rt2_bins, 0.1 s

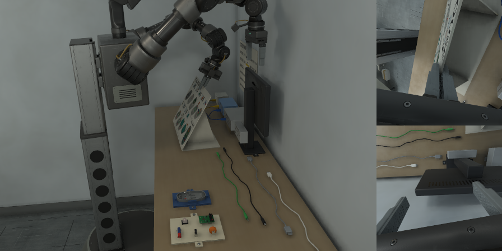R 567 -282 454, 0 0 -100, 0 100 0, 110. L 448 101 252, -50 6 -87, 86 -10 -50, 3. Base. Camera -66 -1637 755, 22 90 -37, 97 -26 -4

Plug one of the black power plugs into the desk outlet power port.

0 128 128 128 128 128 128 0 126 129 129 128 128 128 255 128 128 128
